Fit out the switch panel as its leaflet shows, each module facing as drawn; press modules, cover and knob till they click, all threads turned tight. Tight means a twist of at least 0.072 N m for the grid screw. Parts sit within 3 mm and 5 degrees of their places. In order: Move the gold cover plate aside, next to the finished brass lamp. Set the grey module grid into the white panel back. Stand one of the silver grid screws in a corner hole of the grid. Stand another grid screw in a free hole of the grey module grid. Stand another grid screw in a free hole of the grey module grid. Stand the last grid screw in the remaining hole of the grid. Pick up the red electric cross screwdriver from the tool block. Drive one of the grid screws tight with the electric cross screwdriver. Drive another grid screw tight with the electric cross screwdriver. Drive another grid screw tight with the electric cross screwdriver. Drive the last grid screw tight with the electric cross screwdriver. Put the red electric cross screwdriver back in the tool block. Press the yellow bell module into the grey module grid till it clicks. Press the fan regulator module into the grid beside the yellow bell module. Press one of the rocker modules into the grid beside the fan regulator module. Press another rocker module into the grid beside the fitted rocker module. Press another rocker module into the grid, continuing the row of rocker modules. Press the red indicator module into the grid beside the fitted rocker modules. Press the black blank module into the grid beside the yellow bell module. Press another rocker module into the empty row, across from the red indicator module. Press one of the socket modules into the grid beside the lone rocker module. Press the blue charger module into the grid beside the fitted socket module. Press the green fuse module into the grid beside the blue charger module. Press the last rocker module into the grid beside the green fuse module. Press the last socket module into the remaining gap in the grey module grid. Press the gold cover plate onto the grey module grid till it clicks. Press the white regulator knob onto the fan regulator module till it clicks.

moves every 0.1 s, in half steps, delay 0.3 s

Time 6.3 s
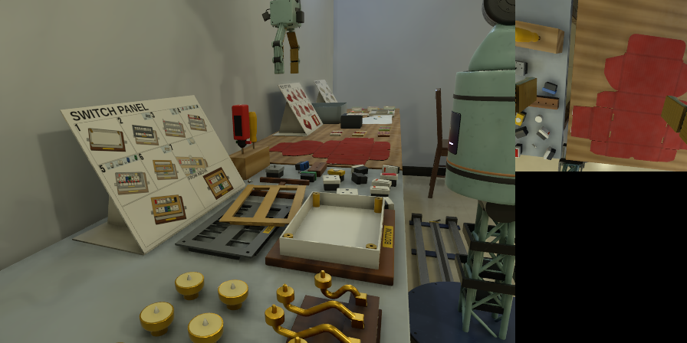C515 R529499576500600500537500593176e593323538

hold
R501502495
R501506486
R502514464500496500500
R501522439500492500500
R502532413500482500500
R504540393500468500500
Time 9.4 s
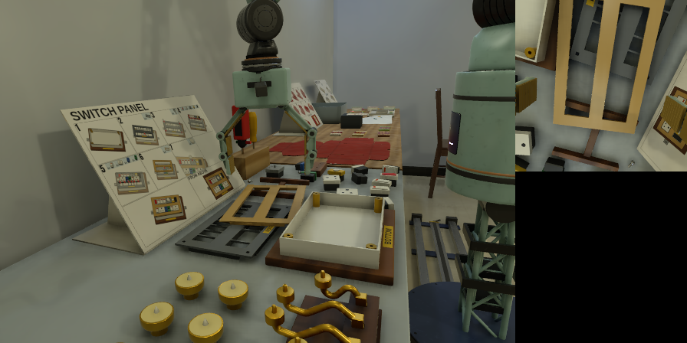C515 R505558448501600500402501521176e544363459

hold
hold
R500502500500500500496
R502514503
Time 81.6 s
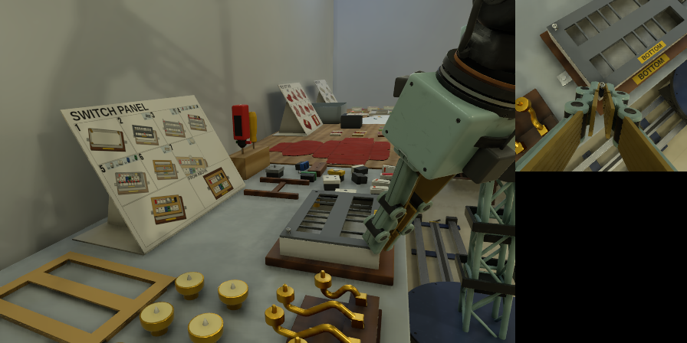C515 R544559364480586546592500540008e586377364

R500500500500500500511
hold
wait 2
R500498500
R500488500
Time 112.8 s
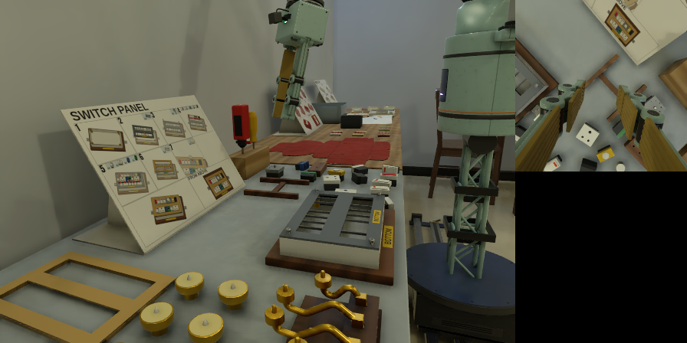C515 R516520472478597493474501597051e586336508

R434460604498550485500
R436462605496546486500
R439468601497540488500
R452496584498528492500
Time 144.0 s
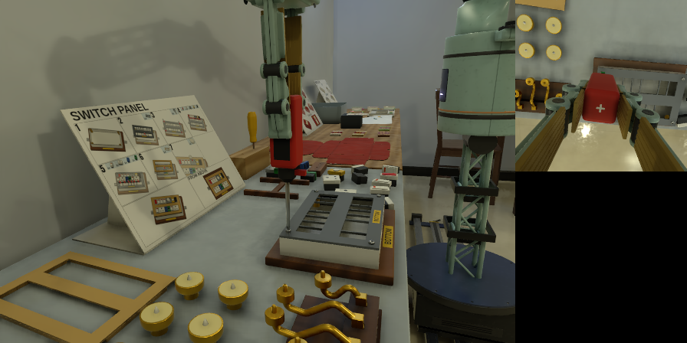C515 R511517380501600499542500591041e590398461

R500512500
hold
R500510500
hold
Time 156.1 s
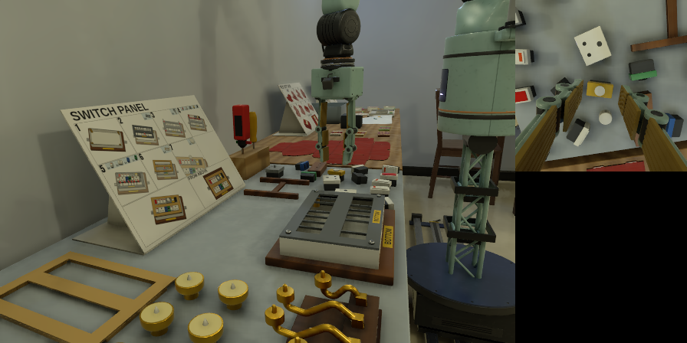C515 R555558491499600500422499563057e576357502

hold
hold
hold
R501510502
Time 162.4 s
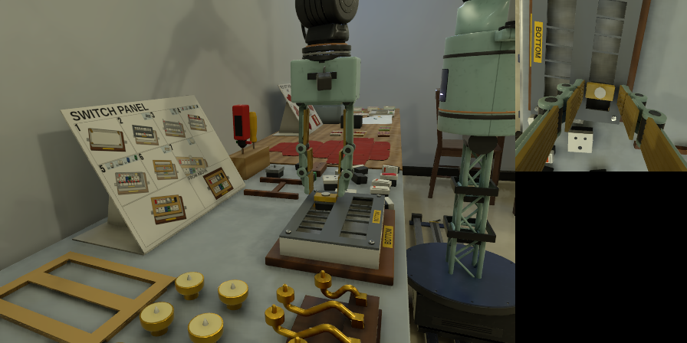C515 R533552420499600500407499537054e589374472

R469502625
R471504624502502499500
R471506624504502500503
R470504627
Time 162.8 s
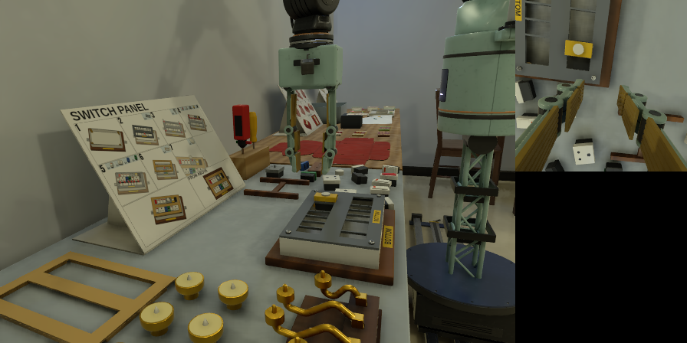C515 R528548439499600499407500538054e583367482

R470506627502502499500
R469506625502504499500
R471506624
R471510624
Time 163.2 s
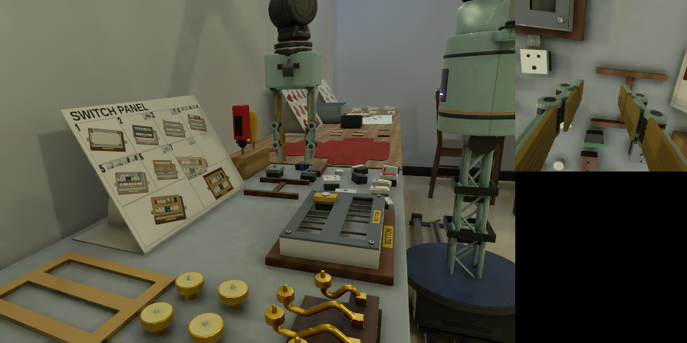C515 R522548466500600499408500539057e575363498

R472516618503502501500
R476530598
R484542567504502500500
R491542536
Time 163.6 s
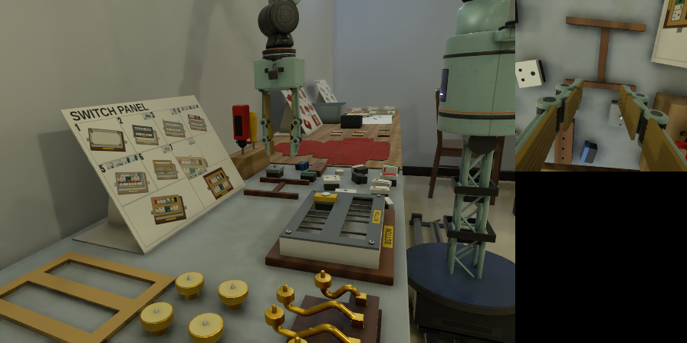C515 R515550493500600499409501541057e567361516

R495532512
R500518500
R501512497
hold
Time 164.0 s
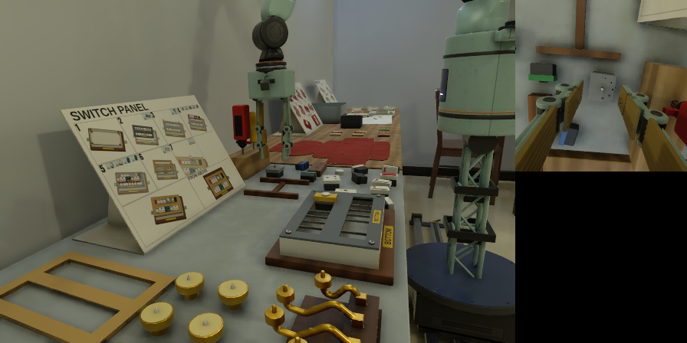C515 R512558508501600499409501542057e560367526

hold
R500500500
hold
hold
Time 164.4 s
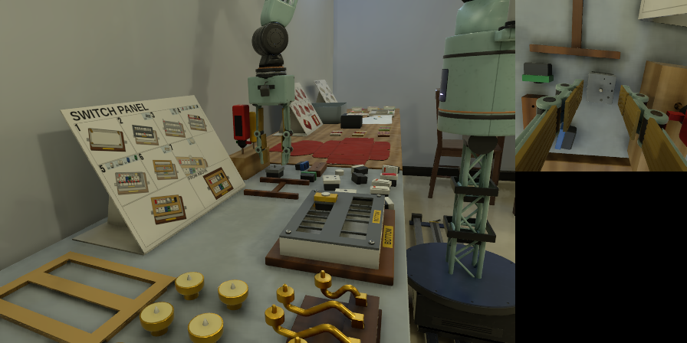C515 R511560509500600500409500542057e559369525

hold
R500512500
R500522500
R500524500
R500518500498500501478
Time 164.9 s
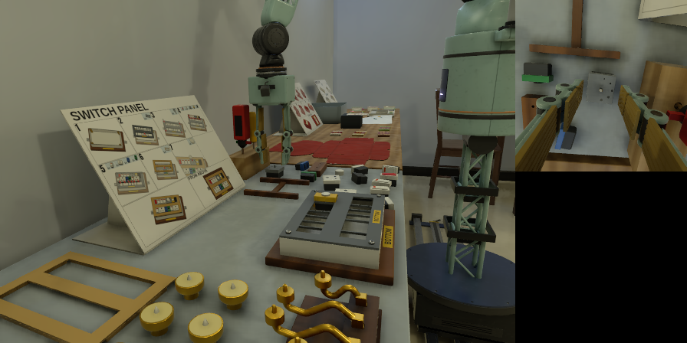C515 R511560509500600500409500542057e559369525

hold
R500506500
hold
hold
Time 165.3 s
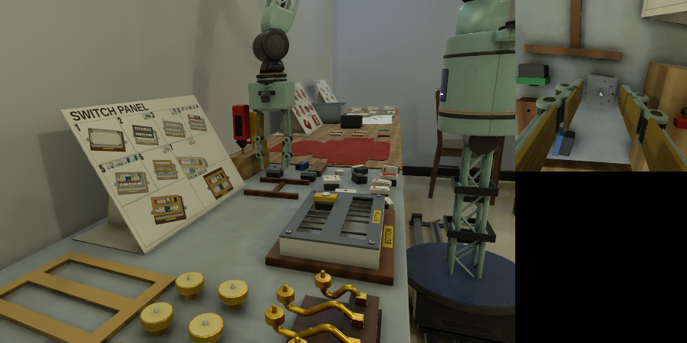C515 R512565509500600500409500542057e558373525

R500500500
R500498500
R500490500
R501480497
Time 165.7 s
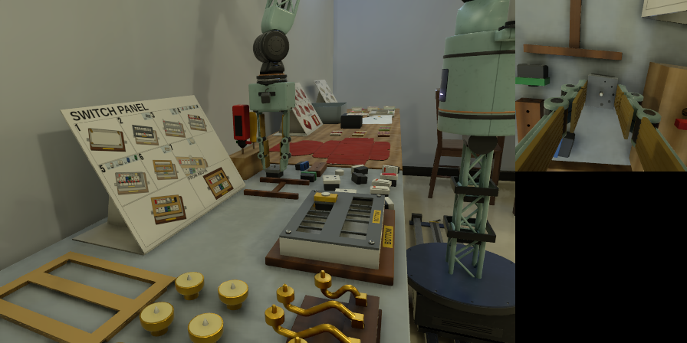C515 R512565508500600500409500542044e558373525

R504462484
R506448464
R512446430
R518458401502498499500
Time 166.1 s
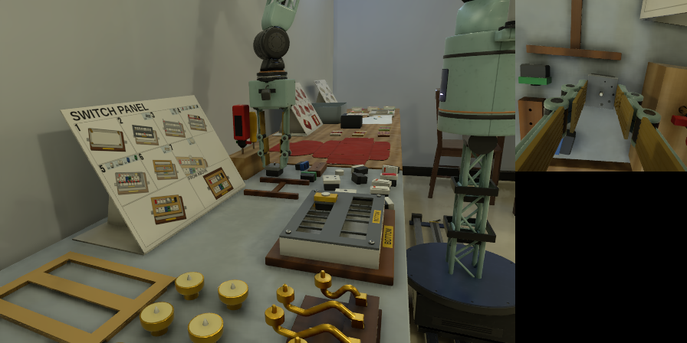C515 R512561507499600499409500542043e560369524

R522472383
R524480379501498497500
R524484379499498498500
R523484377497496499500
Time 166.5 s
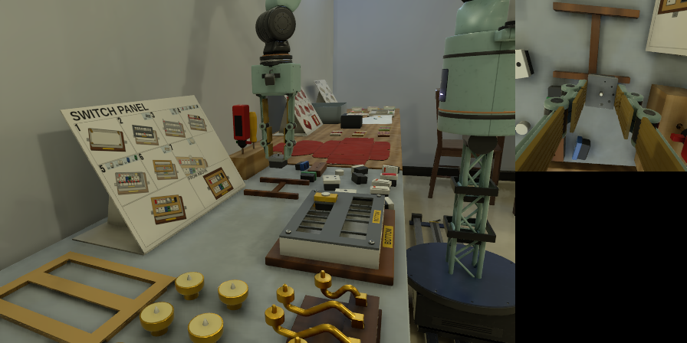C515 R515552492500600500409499541043e565364516

R523482377
R521482378496498500500
R524482379
R524482379496498500500
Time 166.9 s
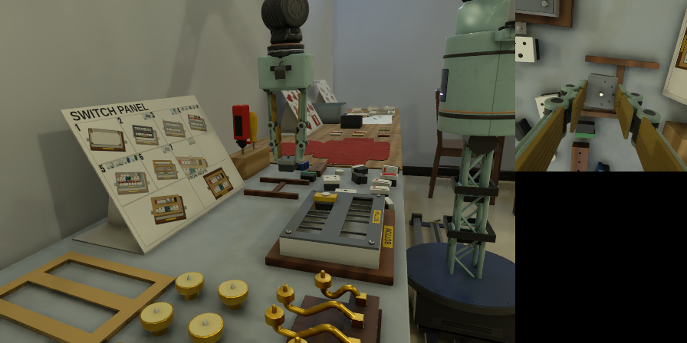C515 R520548462500600502408499539043e576365496

R521482378
R521484378497496499500
R522490380
R523498385
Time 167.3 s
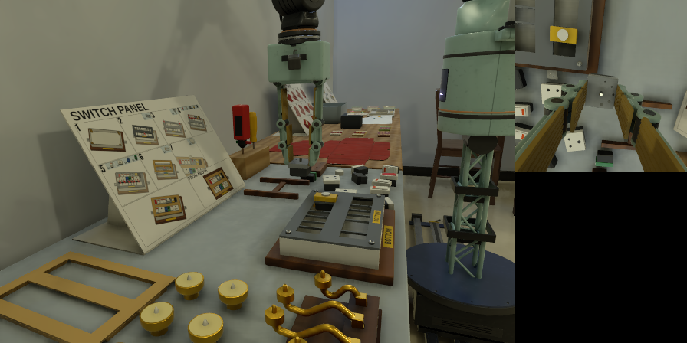C515 R525544440500600501408500539043e582367485

R516518409
R511536440
R504540472
R502530492
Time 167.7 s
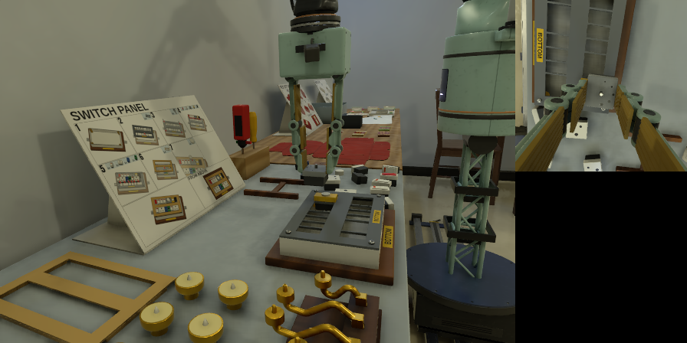C515 R530543415501600502407500537043e589373472

R499516503
R499512503498500501500
hold
hold
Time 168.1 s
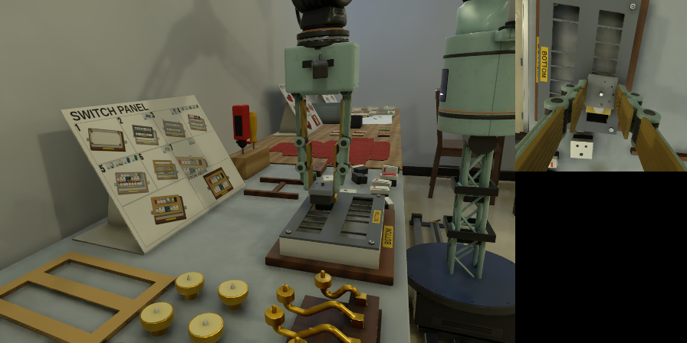C515 R531550409500600500407500537043e590381467

hold
hold
hold
R500512500
R500522500
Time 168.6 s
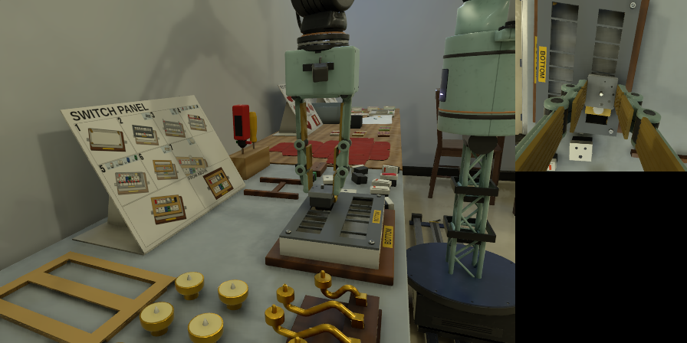C515 R531551409500600500407500537043e590382467

R500530500
R500526500
R500524500
R501522502498500501500
R501520502
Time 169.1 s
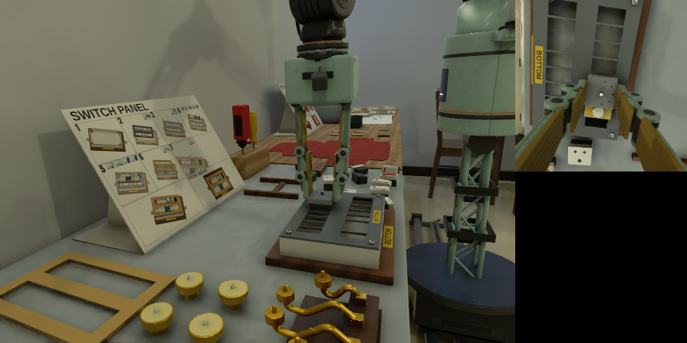C515 R531555409501600500407500537043e589385466

R501526502
R503532501
R503536501
R503538501
